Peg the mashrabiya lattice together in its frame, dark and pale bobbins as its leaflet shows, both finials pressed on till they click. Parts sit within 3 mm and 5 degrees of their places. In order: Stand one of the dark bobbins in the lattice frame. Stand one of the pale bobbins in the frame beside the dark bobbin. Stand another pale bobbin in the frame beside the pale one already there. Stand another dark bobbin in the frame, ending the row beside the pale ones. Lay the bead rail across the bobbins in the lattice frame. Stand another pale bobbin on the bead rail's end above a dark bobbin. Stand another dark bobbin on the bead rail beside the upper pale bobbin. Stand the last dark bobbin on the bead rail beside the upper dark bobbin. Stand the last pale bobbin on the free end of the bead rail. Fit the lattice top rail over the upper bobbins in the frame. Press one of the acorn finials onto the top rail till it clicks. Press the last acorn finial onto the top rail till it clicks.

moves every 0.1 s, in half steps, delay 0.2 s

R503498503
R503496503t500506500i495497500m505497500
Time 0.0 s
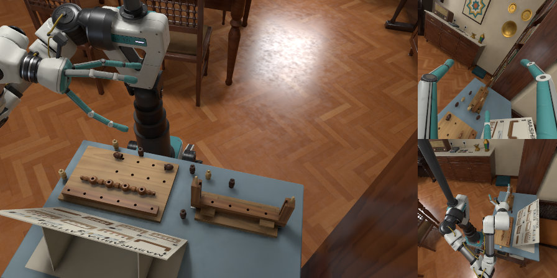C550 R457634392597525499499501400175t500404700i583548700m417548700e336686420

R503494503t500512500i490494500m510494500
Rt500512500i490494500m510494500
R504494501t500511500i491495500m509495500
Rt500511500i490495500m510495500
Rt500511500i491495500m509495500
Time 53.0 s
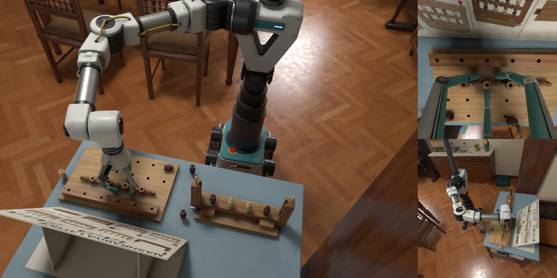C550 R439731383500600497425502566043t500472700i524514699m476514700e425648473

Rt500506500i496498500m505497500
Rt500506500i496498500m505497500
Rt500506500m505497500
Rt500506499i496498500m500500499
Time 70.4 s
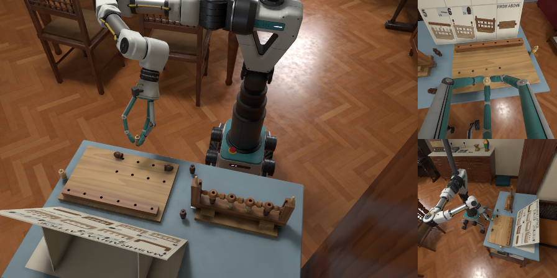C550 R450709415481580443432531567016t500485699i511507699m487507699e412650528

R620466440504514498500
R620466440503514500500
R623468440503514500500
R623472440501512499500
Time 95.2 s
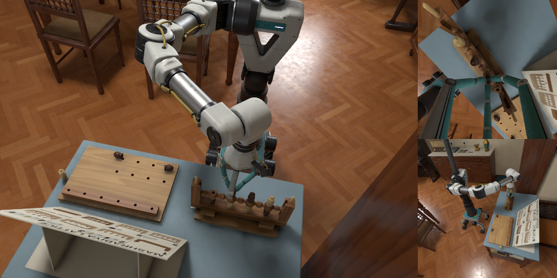C550 R524703368497600497403497478009t500490698i512507699m493505699e467631437

R503500503
hold
hold
Rt501508498i485490493m508498497
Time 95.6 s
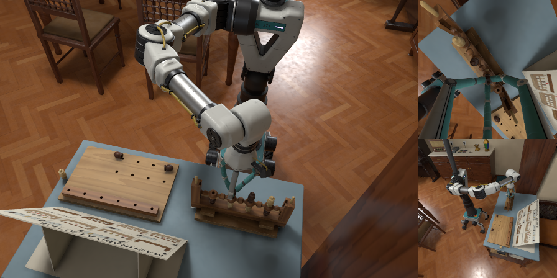C550 R524704368497600497403497478009t500490698i512507699m493505699e467631437

Rt500504499i492495497m504499499
R501496501t500500499i500500501m501500500
Rt500499500i501500500m499501500
Rt500498500i501501500m498501500
Rt500498500i501501499m498501500
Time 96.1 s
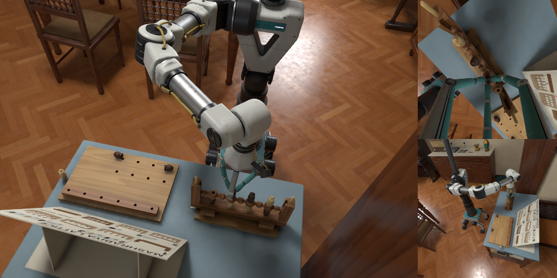C550 R524703368497600497403497478011t500489698i513507700m492505699e467631437

R503496503t500497500i502501500m498501500
R503492503t500492500i506503500m492504500
R503484503t500493501i505502500
R499472504499502501500t500495501i503501500m494503501
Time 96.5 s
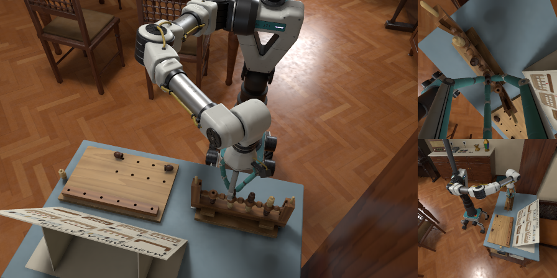C550 R524703368497600497403497478019t500484699i516509700m488507699e467631437

R490456507497504500500m497501501
R471442516494508500500t500498500i501501500m498501500
R448434525490512499500
R423438534486516500500m499501500e422466559
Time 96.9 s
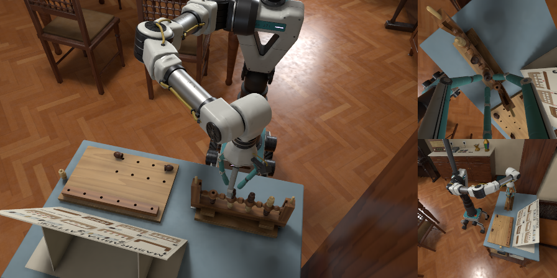C550 R523699368497600496402496479029t500479700i519510700m482510700e466629438

R399448542484518499500e401476575
R384464547483520498500e390488589
R373480550483520498500e391502595
R370492550483520498500e389514605
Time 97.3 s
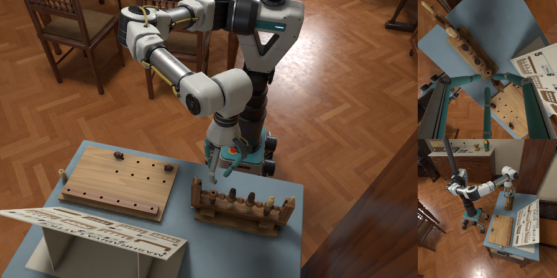C550 R510689373497599488401496488032t500478699i520511700m481511700e455624446

R370500550483520498500e399520606
R370506550482520496500
R370510550482522496500
R368514549482522496500
